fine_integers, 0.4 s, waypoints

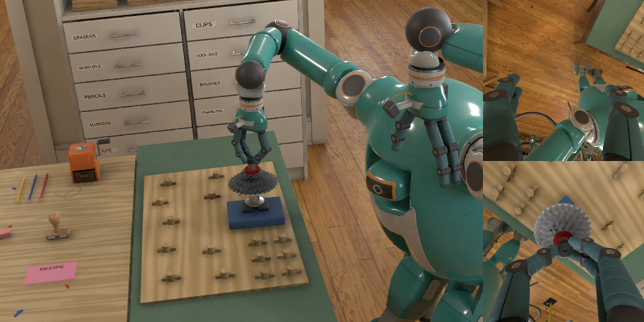R 338 -326 195, 3 -5 -100, 45 -89 6, 13, tips 0 -15 144, 12 15 146, -12 15 146. L 302 320 470, 0 0 -100, 0 -100 0, 126, tips 0 75 145, 12 -74 147, -12 -74 147. Base. Camera 1024 1226 1092, -34 -81 -47, -90 42 -7
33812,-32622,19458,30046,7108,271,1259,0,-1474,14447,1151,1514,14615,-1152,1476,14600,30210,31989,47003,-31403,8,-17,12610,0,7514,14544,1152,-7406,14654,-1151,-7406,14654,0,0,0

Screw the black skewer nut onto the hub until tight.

34025,-32601,19547,30615,-4249,-163,701,0,-1575,14447,1152,1620,14614,-1151,1580,14601,30216,31982,47000,-31403,7,-19,12610,0,7514,14544,1152,-7406,14654,-1152,-7406,14654,-7,-16,-1
